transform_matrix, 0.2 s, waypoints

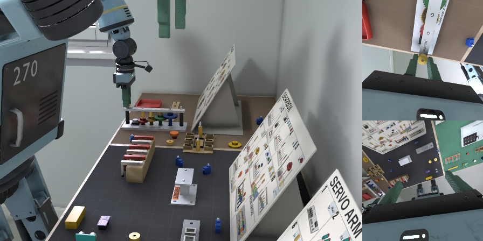R 430 -43 478, 0 0 -100, 0 -100 0, 110. L 84 580 98, 0 0 -100, 12 -99 0, 24. Base. Camera 650 -871 600, -22 91 -35, 97 24 0
right matrix: 1.000 0.000 0.000 0.430 0.000 -1.000 0.000 -0.043 0.000 0.000 -1.000 0.478; gripper: 0.110
left matrix: 0.993 0.116 -0.003 0.084 0.116 -0.993 0.001 0.580 -0.003 -0.002 -1.000 0.098; gripper: 0.024
base: 0.000 0.000 0.000

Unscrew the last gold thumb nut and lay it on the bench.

right matrix: 1.000 0.000 0.001 0.430 0.000 -1.000 0.000 -0.042 0.001 0.000 -1.000 0.478
left matrix: 0.540 0.842 -0.005 0.083 0.842 -0.540 0.002 0.579 -0.001 -0.006 -1.000 0.097; gripper: 0.013
